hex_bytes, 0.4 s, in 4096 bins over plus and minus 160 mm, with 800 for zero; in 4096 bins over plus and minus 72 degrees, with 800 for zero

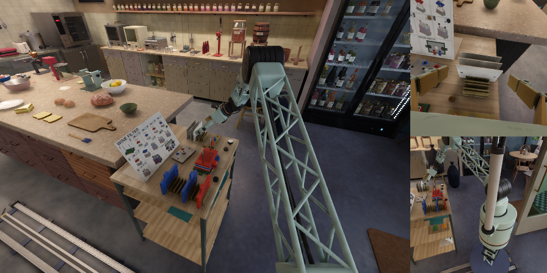R -29 711 1069, -66 70 27, 39 0 92, 176. Base. Head -16 37. Camera 1666, 0 60 80, 100 0 0

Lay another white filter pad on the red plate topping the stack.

7B38059407F27F47FD000800800800800800
